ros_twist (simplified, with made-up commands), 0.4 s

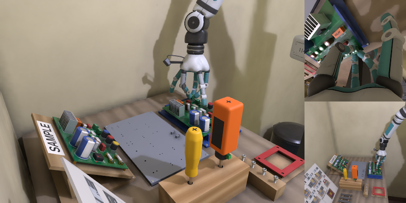R 502 -143 44, 7 15 -99, -93 -34 -11, 9, tips 0 -13 145, 90 -29 145, 7 10 145, -7 10 146, -94 -31 144. Base. Camera 790 605 420, -16 -88 -45, -98 19 -3

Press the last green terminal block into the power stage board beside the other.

twist: {linear: {x: 0.000, y: 0.000, z: -0.010}, angular: {x: 0.02, y: -0.01, z: -0.01}}
gripper: {position: 0.000}
thumb: {thumb_x: 0.000, thumb_y: 0.000, thumb_z: 0.000}
index: {index_x: 0.000, index_y: 0.000, index_z: 0.000}
middle: {middle_x: 0.000, middle_y: 0.000, middle_z: 0.000}
ring: {ring_x: 0.000, ring_y: 0.000, ring_z: 0.000}
little: {little_x: 0.000, little_y: 0.000, little_z: 0.000}
cmd_vel: {linear: {x: 0.000, y: 0.000}, angular: {z: 0.000}}
